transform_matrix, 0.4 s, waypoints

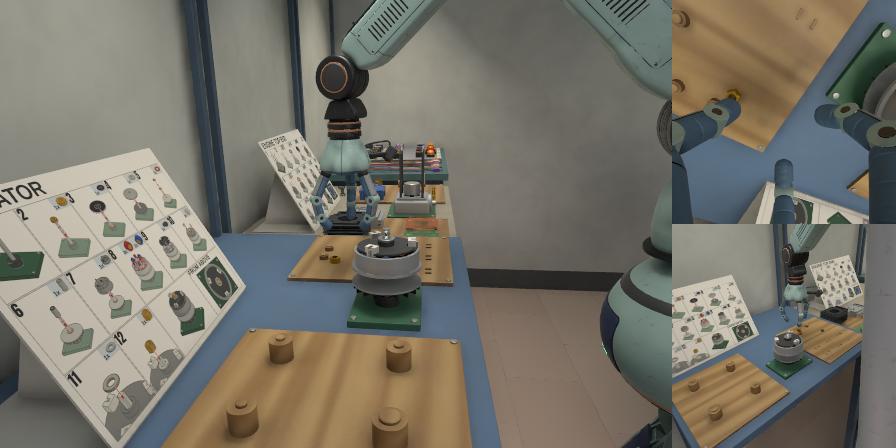R 505 45 109, 0 1 -100, -34 94 1, 66, tips 0 -48 147, 32 19 147, -33 19 147. Base. Camera 97 789 342, 48 -83 -27, -87 -49 -4
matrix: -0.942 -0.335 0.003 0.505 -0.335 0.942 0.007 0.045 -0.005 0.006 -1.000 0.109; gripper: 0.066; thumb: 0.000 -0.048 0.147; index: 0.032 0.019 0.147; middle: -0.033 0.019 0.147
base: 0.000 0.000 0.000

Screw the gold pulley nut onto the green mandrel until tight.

matrix: -0.921 -0.389 0.004 0.537 -0.389 0.921 0.001 0.021 -0.004 -0.001 -1.000 0.070; gripper: 0.037; thumb: 0.000 -0.028 0.147; index: 0.021 0.012 0.147; middle: -0.021 0.012 0.147
base: -0.001 0.000 0.000
